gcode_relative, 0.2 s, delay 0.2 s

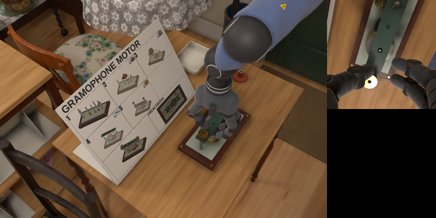R 612 7 123, 0 -1 -100, -93 -38 0, 27, tips 0 -24 175, 15 26 178, -15 26 178. Base. Camera 361 431 882, 42 -40 -81, -73 -69 -4

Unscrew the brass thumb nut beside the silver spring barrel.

G91 G1 X7.5 Y8.4 Z-0.5 A0.0 B0.0 C0.0 S35.0
M100 (thumb) 0.0 -1.0 -0.1
